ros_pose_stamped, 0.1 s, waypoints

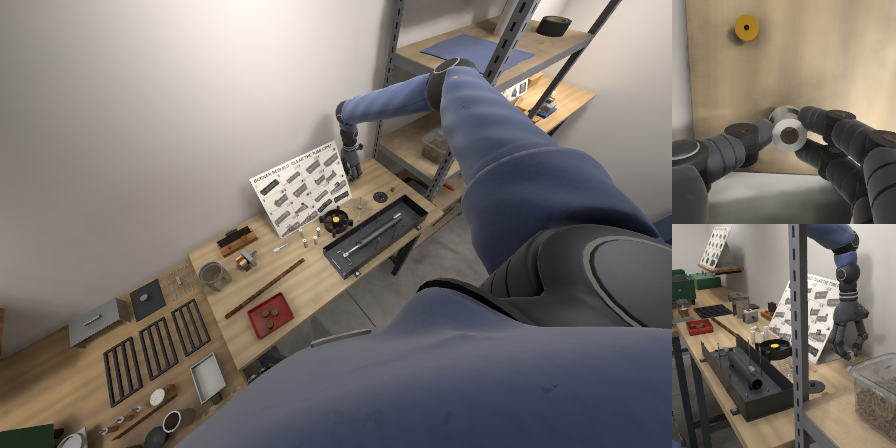R 916 -470 894, 2 -10 -99, -97 -22 0, 17, tips 0 -19 176, 15 21 178, -15 21 178. Base. Head -24 55. Camera 127 -37 1727, 52 -23 -82, -41 -91 0
pose: {position: {x: 0.9156, y: -0.4704, z: 0.8941}, orientation: {x: 0.781, y: -0.622, z: 0.040, w: 0.032}}
gripper: {position: 0.0173}
thumb: {thumb_x: 0.0000, thumb_y: -0.0192, thumb_z: 0.1765}
index: {index_x: 0.0152, index_y: 0.0207, index_z: 0.1783}
middle: {middle_x: -0.0152, middle_y: 0.0205, middle_z: 0.1776}
base: {forward: 0.0000, left: 0.0000, turn_left: 0.000}
head: {pan: -0.417, tilt: 0.957}

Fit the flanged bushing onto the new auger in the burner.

pose: {position: {x: 0.8997, y: -0.4850, z: 0.9097}, orientation: {x: 0.646, y: -0.757, z: -0.037, w: -0.090}}
gripper: {position: 0.0023}
thumb: {thumb_x: 0.0000, thumb_y: -0.0102, thumb_z: 0.1735}
index: {index_x: 0.0152, index_y: 0.0114, index_z: 0.1754}
middle: {middle_x: -0.0152, middle_y: 0.0147, middle_z: 0.1760}
base: {forward: -0.0001, left: 0.0001, turn_left: 0.000}
head: {pan: -0.430, tilt: 0.949}
